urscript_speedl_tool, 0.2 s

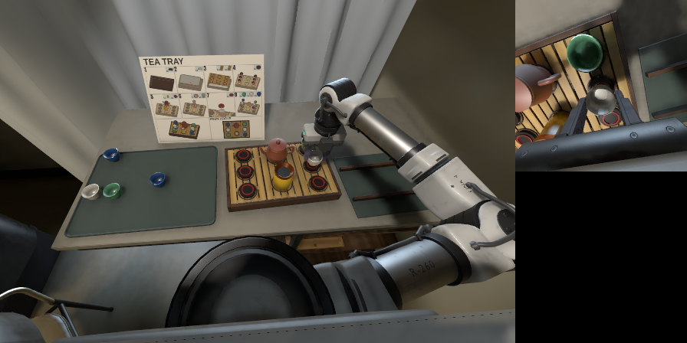R 186 514 423, 0 100 0, 100 0 4, 48. Base. Camera 606, 0 82 58, 100 0 0

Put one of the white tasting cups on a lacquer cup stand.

speedl(in_tool([-0.001, 0.001, 0.041, 0.00, 0.00, 0.00]), a=5)
rq_move(156)
set_base([0.000, 0.000, 0.00])
